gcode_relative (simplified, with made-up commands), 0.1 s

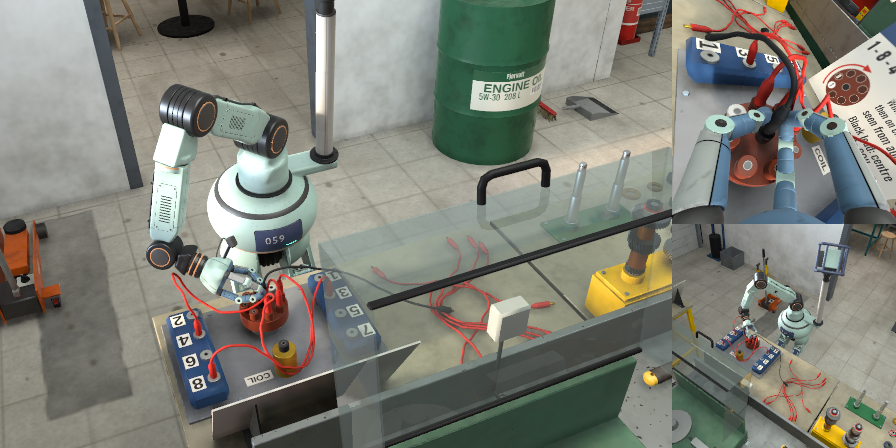R 383 -150 129, 52 75 -40, 82 -57 0, 9, tips 0 -23 147, 11 4 145, 0 3 145. Base. Camera 1617 -423 1280, -74 29 -60, 38 92 -3

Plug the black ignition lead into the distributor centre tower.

G91 G1 X0.5 Y-0.4 Z-0.1 A-0.2 B0.2 C0.0 S12.8
M100 (thumb) 0.0 -6.0 2.0
M100 (index) 10.0 6.0 4.0
M100 (middle) -14.0 7.0 4.0
